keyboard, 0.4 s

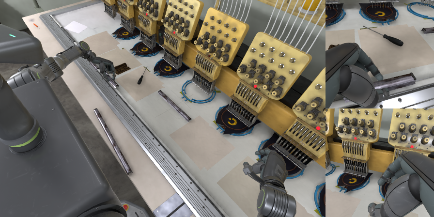R 336 719 365, -16 81 56, 77 -26 59, 27, tips 18 24 148, 18 87 149, 7 52 89, -12 48 79, -26 46 71. L -345 929 1052, 25 81 -53, -77 -17 -61, 8, tips 19 -38 148, 18 -76 149, 8 -52 80, -12 -49 72, -25 -48 65. Camera 975, 0 76 65, 100 0 0

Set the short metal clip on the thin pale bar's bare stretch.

R> x1 L> a2 f8 s3 x8
